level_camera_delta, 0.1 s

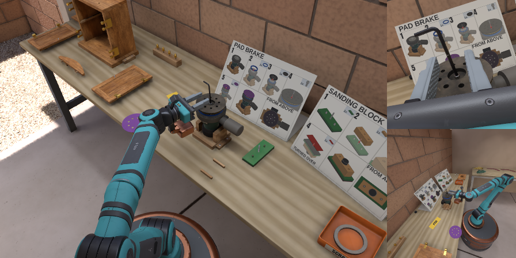R -10 846 994, 83 0 56, 56 3 -83, 36. Base. Camera 1084, -4 71 70, 100 5 0

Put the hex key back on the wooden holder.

R510503509498497497503 B500500500
